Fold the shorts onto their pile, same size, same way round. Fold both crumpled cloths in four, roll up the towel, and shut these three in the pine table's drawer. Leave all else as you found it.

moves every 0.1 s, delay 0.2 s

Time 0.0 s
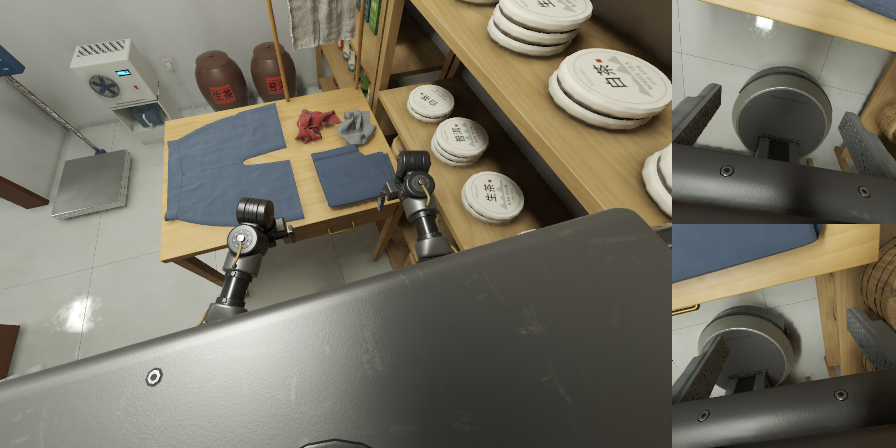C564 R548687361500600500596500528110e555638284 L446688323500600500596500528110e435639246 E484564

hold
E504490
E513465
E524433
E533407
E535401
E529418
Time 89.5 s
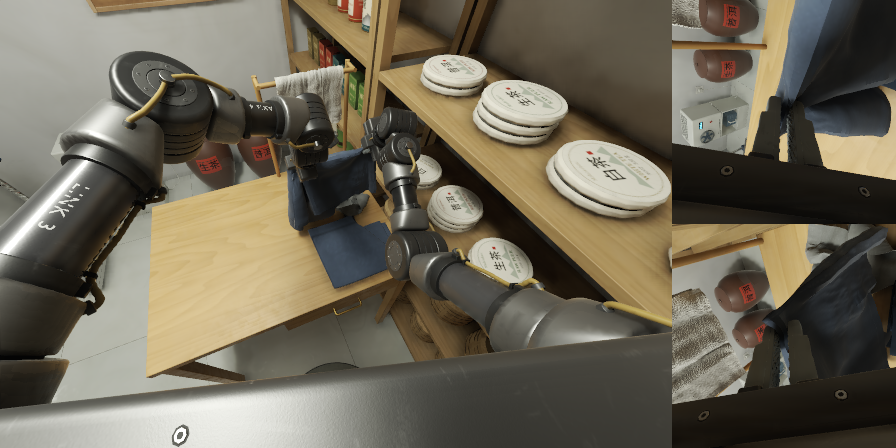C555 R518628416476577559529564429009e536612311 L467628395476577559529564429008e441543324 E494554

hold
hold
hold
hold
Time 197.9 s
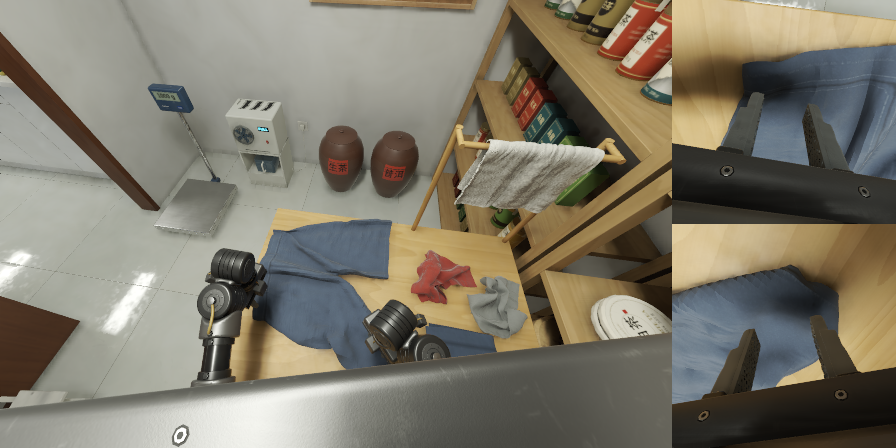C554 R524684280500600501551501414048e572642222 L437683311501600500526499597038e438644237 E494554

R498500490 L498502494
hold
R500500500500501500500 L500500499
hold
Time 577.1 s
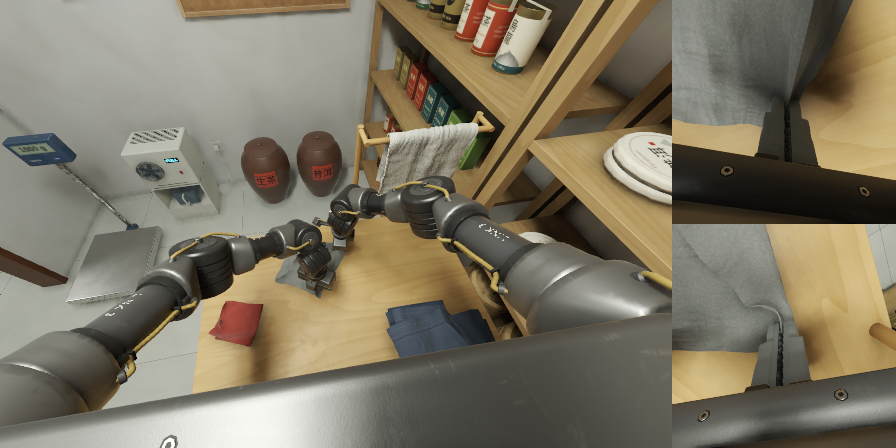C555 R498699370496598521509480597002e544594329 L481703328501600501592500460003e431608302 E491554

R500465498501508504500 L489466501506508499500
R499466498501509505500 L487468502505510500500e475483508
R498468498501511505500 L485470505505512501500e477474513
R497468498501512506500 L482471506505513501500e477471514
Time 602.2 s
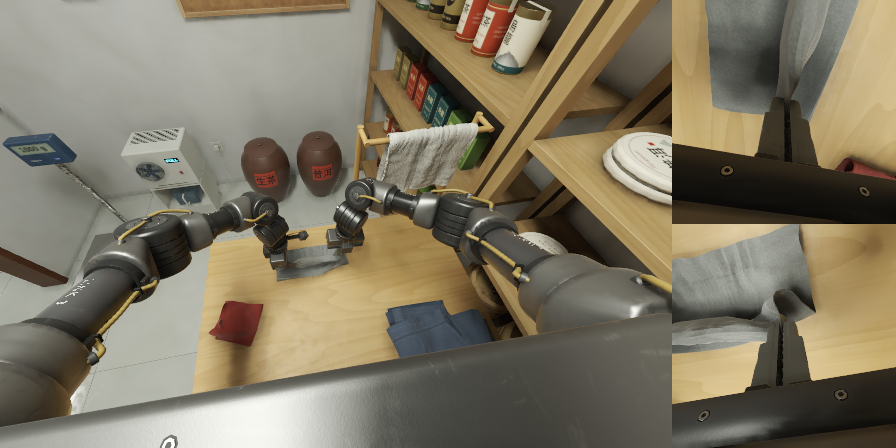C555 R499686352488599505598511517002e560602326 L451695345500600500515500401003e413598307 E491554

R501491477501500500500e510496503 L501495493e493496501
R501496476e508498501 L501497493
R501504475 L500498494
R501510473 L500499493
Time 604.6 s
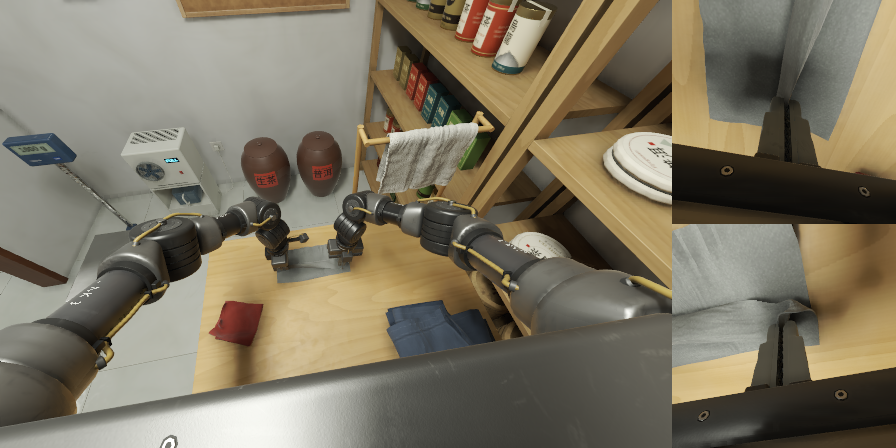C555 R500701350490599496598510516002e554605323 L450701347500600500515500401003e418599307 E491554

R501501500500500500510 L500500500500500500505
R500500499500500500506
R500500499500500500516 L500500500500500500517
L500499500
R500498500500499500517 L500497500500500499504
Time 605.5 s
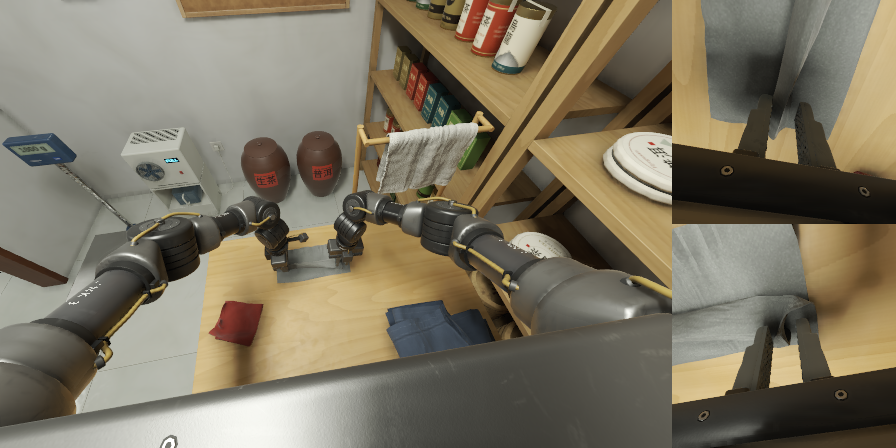C555 R500700350490599497598510519023e554605323 L450700347500600500515500401023e416599307 E491554

R498482497505480499500 L500483498
R497490497504480498497 L501490498500499500497
R497496498502480498500 L500497497501499501500
R497498498502480498500 L500498498
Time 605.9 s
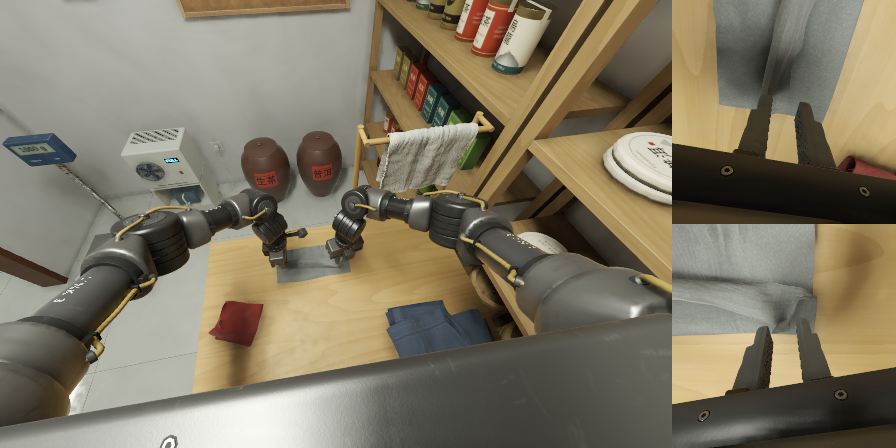C555 R499692349492600502590506544023e558601326 L450692346501600500515500401023e412596308 E491554

R497499497502480498500 L500499498501500500500
R497499496502479498500 L501499497501500500500
R497499497501480498500 L501499497
R497498497501480498497 L502499497502500500497
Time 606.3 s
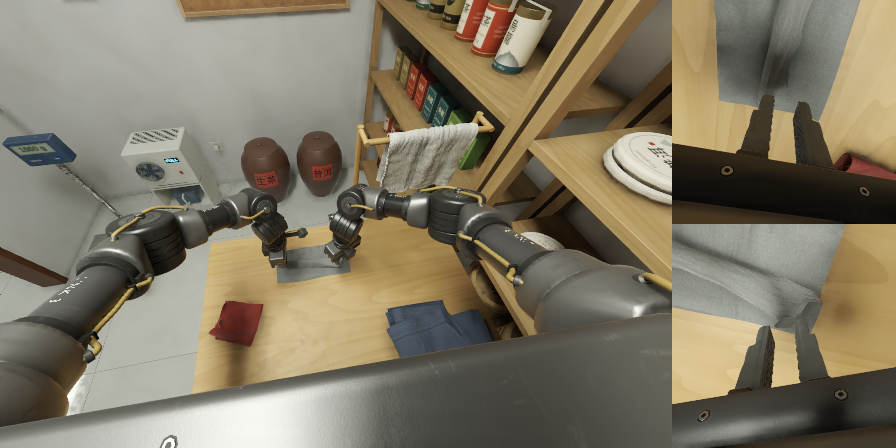C555 R499692348493600503577503564020e556600327 L450692346500600501516501401020e411596307 E491554

R497499497502480498500 L502499497
R496499497502480498496 L501499496
R496499497502480498500 L501499496501499501500
R496499497502480498500 L501499496
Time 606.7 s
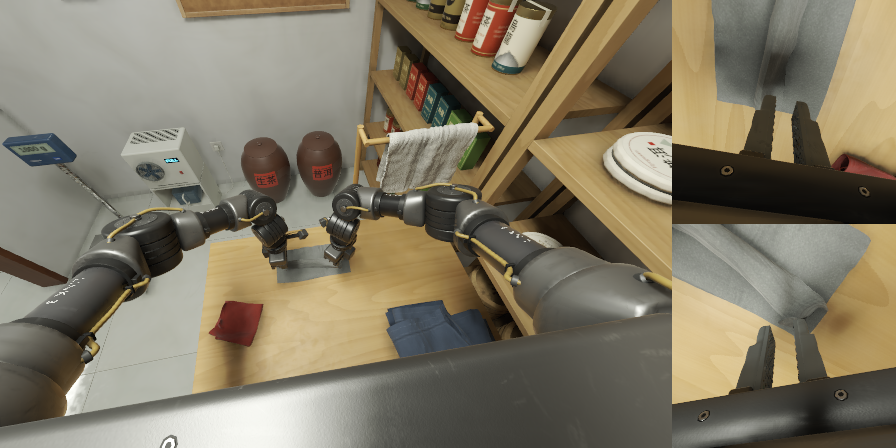C555 R497691347495600504557500582017e554598328 L451691345500600503516503401017e409596307 E491554

R496499497502480498500e492492504 L502500495502500500500
R496499498502479498500 L502499496502500500497
R495499498501479498497 L502499495
R495500497501480498500 L503499495501500500500
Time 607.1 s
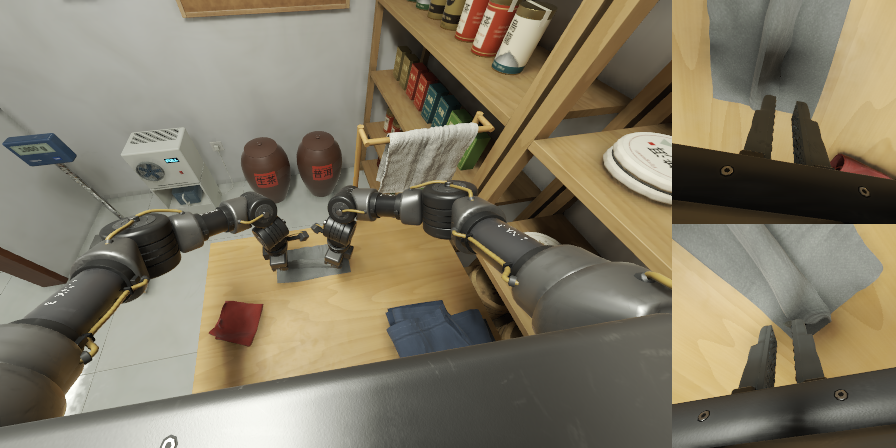C555 R496691346497600505534496594016e552596329 L451691343499600505517505402017e408596306 E491554

R495500497502480498500 L503500494501500500500
R495500497502480498500 L503500495
R495499497502482498500 L502500495501499500500
R495499498501485499500 L502500495
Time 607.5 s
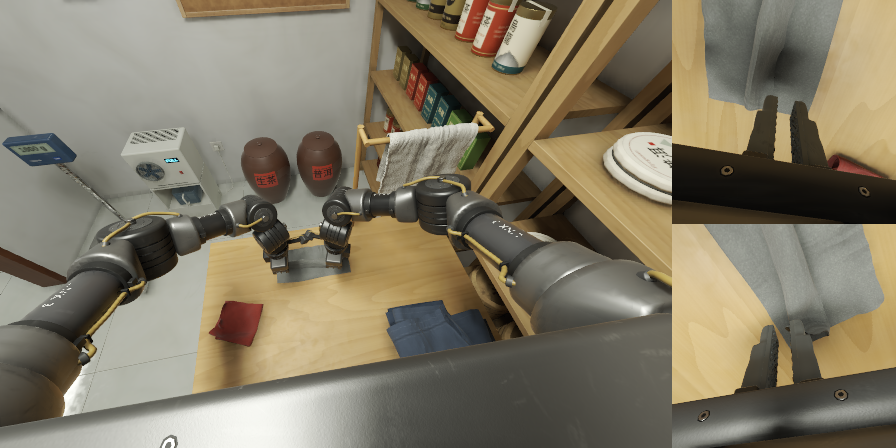C555 R494691345498600506507494600013e549594330 L453691341499600507517507402014e407597305 E491554

R497500498501489499500 L501500496501500500500
R498500499500493499500 L501500498
L501500499
R500500500500499500500
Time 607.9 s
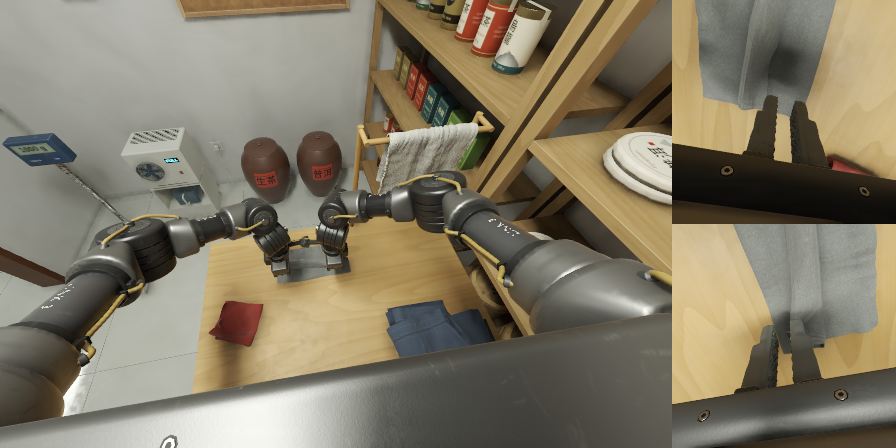C555 R492691344498600508485492599013e546593330 L453691339499600508517508402014e406598305 E491554

hold
hold
hold
R498501500500500500503 L499501499500500500497
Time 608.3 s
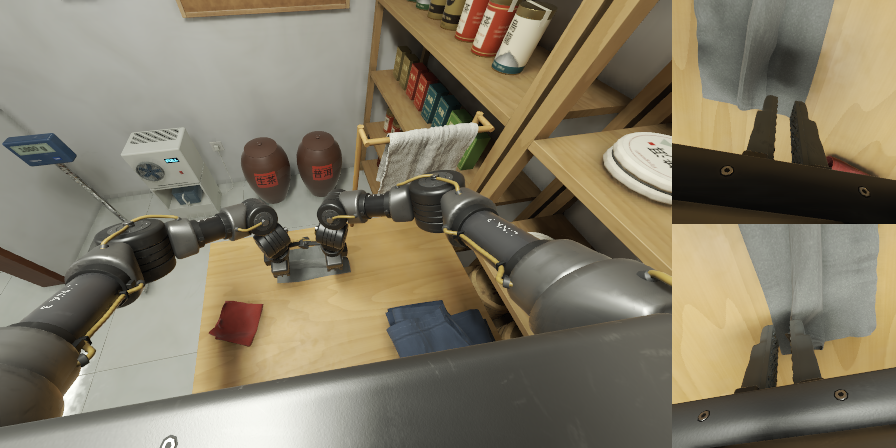C555 R492691344498600508483492598013e546592330 L453691339499600508517508402014e406598305 E491554

R497503500500500500497 L498503499
R494507500 L496507499
R492509499499500500494 L495510499499500500500
R491513499 L495513498498500500500
R492515500498500499500 L496515498
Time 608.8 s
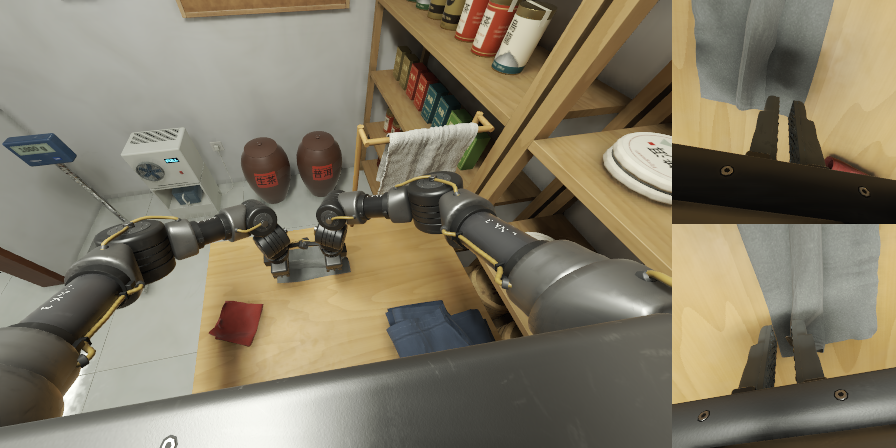C555 R491692344498600508483492598012e545593330 L453692339499600508517508402011e406599304 E491554

R495518500 L498517498499500500500
R497517500 L499518499499500500503
R499516499 L500517500
R500514499 L500514500
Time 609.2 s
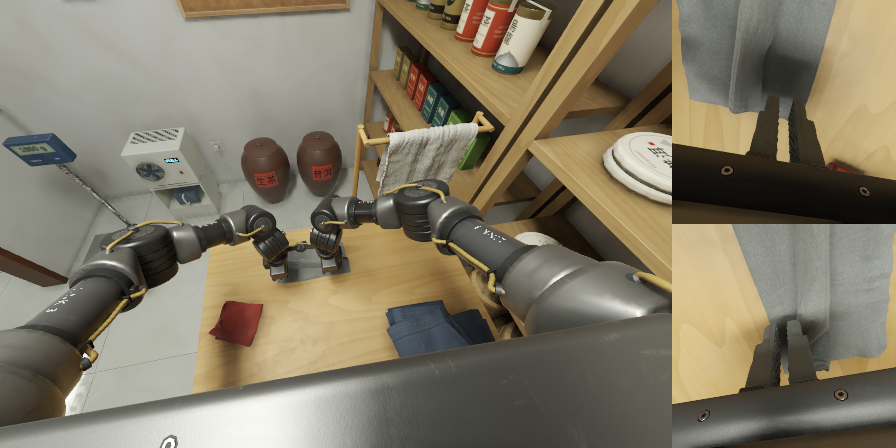C555 R488699344499600506483494598008e538597326 L451698338499600506517506402011e408602303 E491554

R500511500 L500510500500500500496
R500507500 L500507499
L500504500
hold
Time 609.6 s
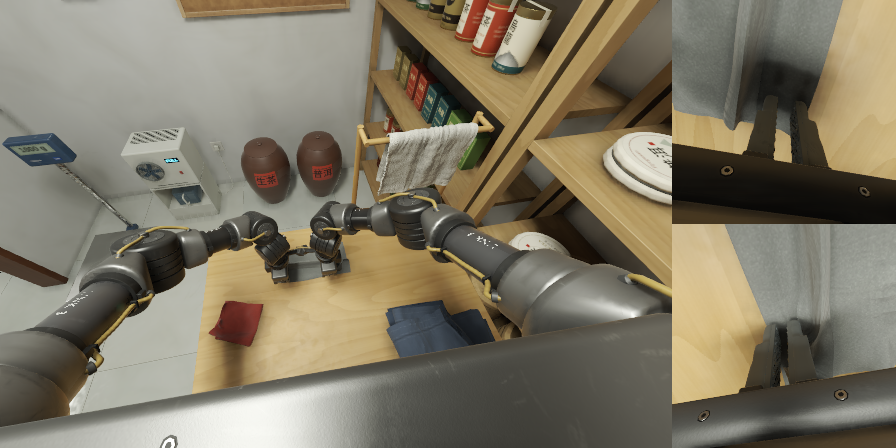C555 R488703344499600506483494598008e536599324 L451703338499600505517505402014e409604302 E491554

R500500500
hold
hold
R500500500
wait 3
R500501500 L500501500
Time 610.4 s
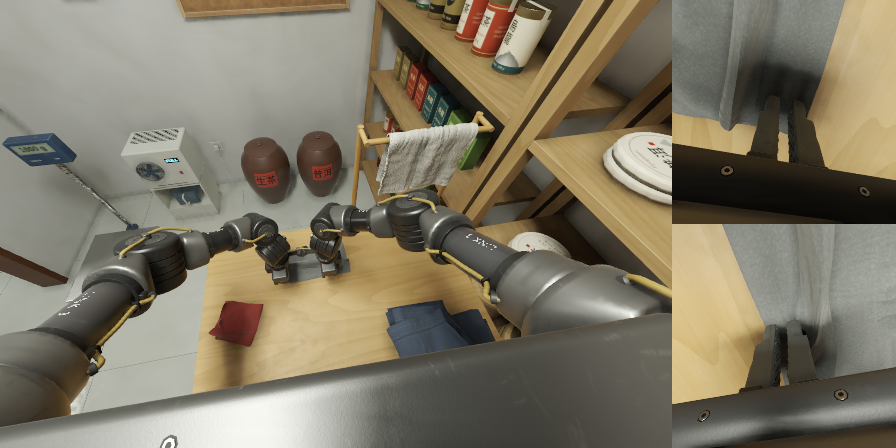C555 R488704344499600506483494598008e536600324 L451704338499600505517505402010e410604302 E491554

R500502500 L500502500
hold
R500502500500500500497 L500502500
L500502500
L500502500
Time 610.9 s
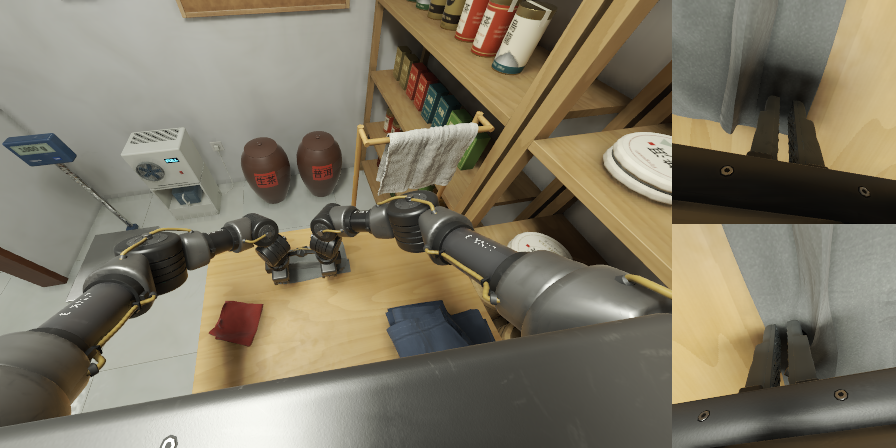C555 R488705344499600506483494598008e536600324 L451705338499600505517505402010e410604302 E491554

R501501500500500500507 L500502500500499500497
hold
L500502500500500500509
hold
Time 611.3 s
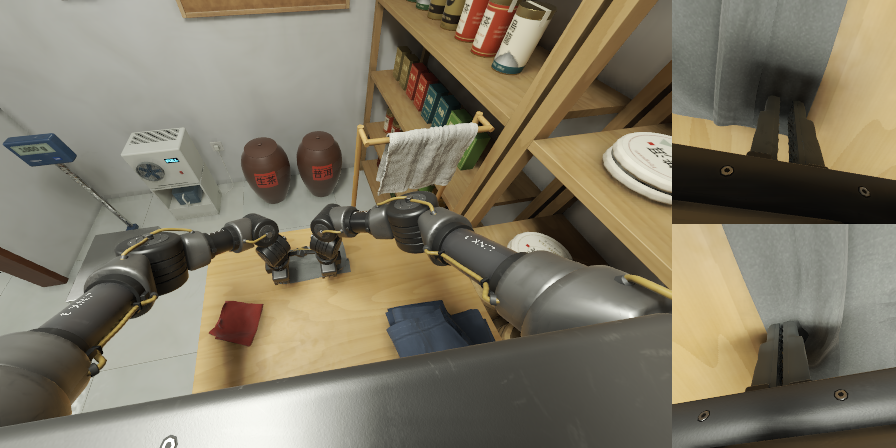C554 R488705344499600506483494598006e535600324 L451705339499600505517505402010e410604302 E491554

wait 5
R500501501
R500502501
hold
hold
hold
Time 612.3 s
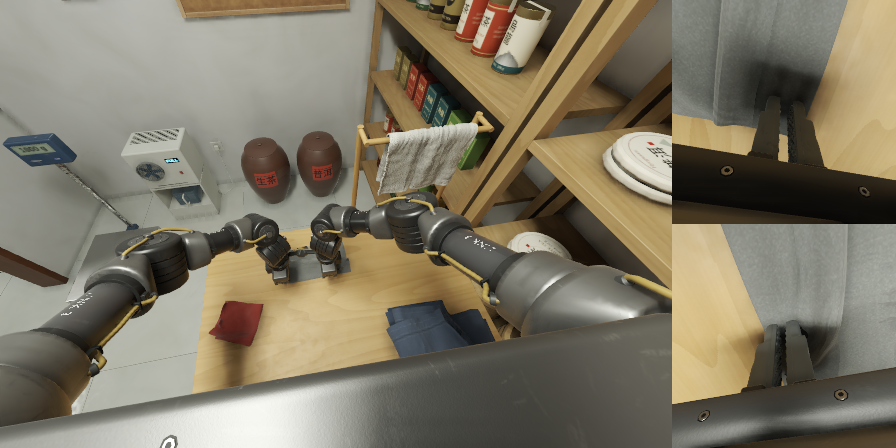C554 R488705345499600506483494598006e535600324 L451705339499600505517505402009e411604302 E491554

hold
R500501500
hold
hold
hold
hold
R500502500
L500501500
hold
L500502500
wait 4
R500501501500500500509 L500502501500500500508
R499501503 L499502503
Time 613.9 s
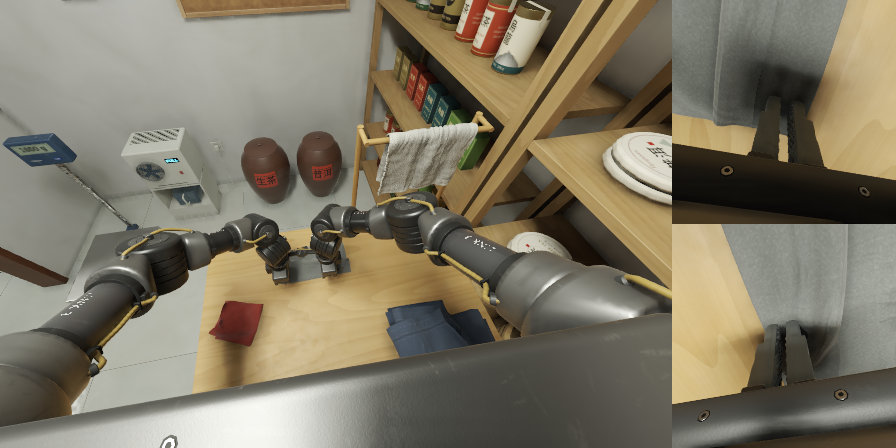C554 R488705345499600506483494598006e535600324 L451705339499600505517505402009e411604302 E491554

R499502505500500500514 L499502505500500500515
R499502506 L499502505
R499501505500500500508 L499501505500500500508
R499501506 L499501506
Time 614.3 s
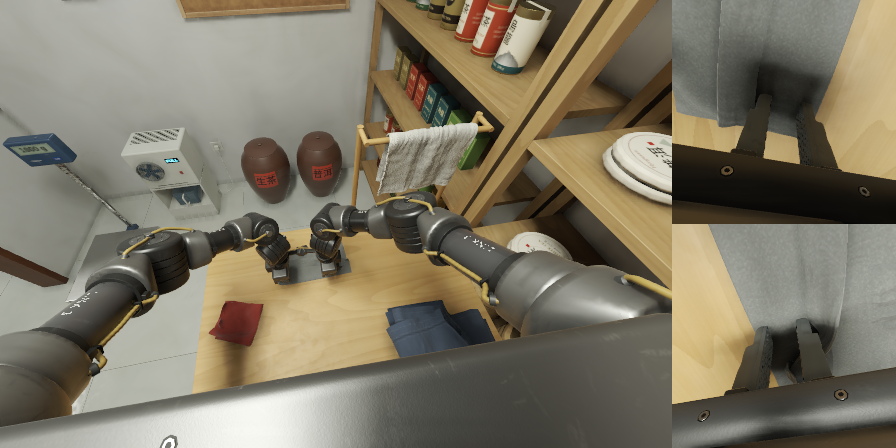C554 R488705346499600506483494598024e535600324 L451705340499600505517505402025e411604302 E491554

R498501506500500500508 L499502506501500500508
R498502506 L499502506
R498502505500499500508 L499502505500500500508
R499501505 L499501506
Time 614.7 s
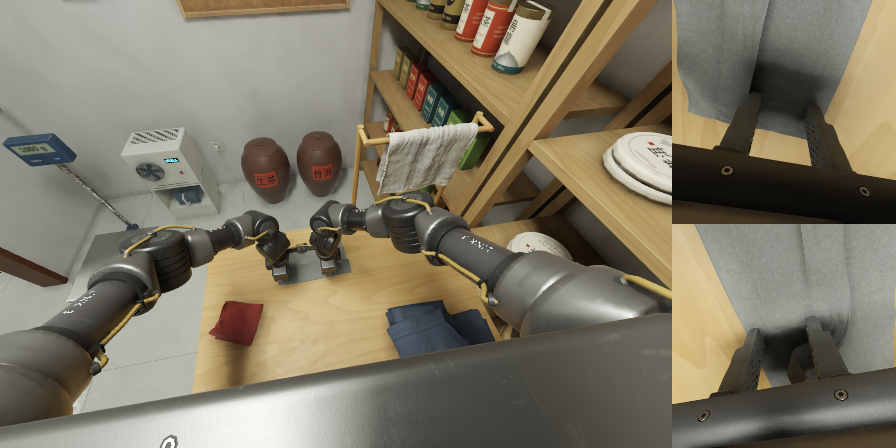C555 R487705348499600505483495598040e533600323 L450705342499600505517505402041e412604303 E491554

R499501505500500500509 L499501505500500500508
R499502506 L499502506
R499502506500500500508 L499502506501500500508
R498501506 L499501506
